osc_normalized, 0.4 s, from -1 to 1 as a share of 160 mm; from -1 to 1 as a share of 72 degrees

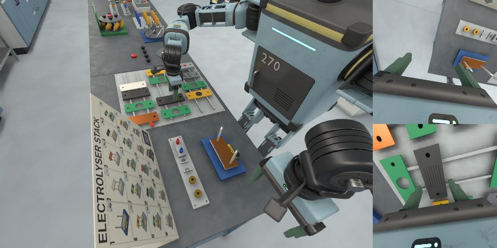R 419 -278 50, 1 1 -100, -15 -99 -1, 66. L 474 336 227, 0 0 -100, -13 -99 0, 110. Base. Camera 713 333 619, -35 -54 -76, -88 48 6

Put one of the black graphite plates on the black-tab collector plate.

[0.061, -0.008, -0.143, -0.007, -0.001, 0.000, -0.19, 0.000, 0.000, 0.000, 0.000, 0.000, 0.000, -1.00, 0.000, 0.000, 0.000]
